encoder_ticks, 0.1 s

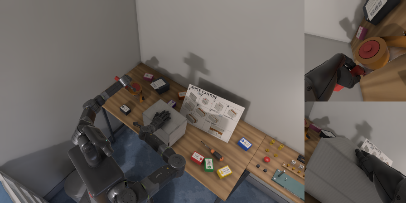R joints 78 2 -100 93 13 -75 94, 504 146 938, 41 11 -91, 88 23 42, 30, tips 55 104 74, 27 144 96, 4 154 101, -18 145 97, -40 122 85. L joints 46 53 -29 65 20 -70 12, 535 640 921, -20 46 -87, -92 -39 0, 16, tips 16 -32 123, 20 -63 126, 3 -63 124, -13 -62 121, -28 -62 109. Torso joints 324. Base. Camera -23 -523 2273, 36 51 -78, 79 -61 -3
2935,2071,910,3106,2194,1191,3112,30,55,104,74,27,144,96,4,154,101,-18,145,97,-40,122,85,2570,2650,1722,2786,2275,1256,2189,16,16,-32,123,20,-63,126,3,-63,124,-13,-62,121,-28,-62,109,324,0,0,2048

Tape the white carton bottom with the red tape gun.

2934,2069,910,3097,2211,1198,3102,28,54,103,76,27,143,97,6,149,107,-18,143,99,-40,123,85,2663,2603,1615,2835,2120,1113,2181,1,18,-60,112,20,-44,119,4,-57,122,-12,-58,120,-27,-60,108,324,0,0,2048
